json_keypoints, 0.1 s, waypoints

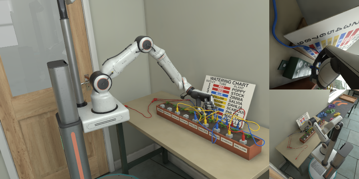R 691 -239 857, -27 -71 -65, 94 -35 0, 0, tips 24 53 155, 26 81 157, 9 64 88, -14 62 79, -32 60 72. Base. Camera -261 -1296 1558, 36 87 -33, 90 -41 -10
{"arm": {"points": [722.9, -154.2, 935.5, 681.2, -235.8, 857.3, 699.9, -242.8, 857.2], "thumb": [23.8, 53.3, 154.9], "index": [25.6, 80.8, 157.1], "middle": [9.4, 64.2, 88.5], "ring": [-14.3, 61.7, 79.3], "little": [-31.8, 59.6, 71.6]}, "base": [0.0, 0.0, 0.000]}

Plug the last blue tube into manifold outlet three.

{"arm": {"points": [723.1, -152.0, 934.0, 681.6, -233.8, 855.9, 700.5, -240.8, 855.8], "thumb": [25.3, 60.3, 151.9], "index": [26.7, 73.6, 153.7], "middle": [9.4, 64.1, 88.7], "ring": [-14.5, 61.8, 79.4], "little": [-30.2, 59.1, 73.0]}, "base": [0.1, -0.1, 0.000]}
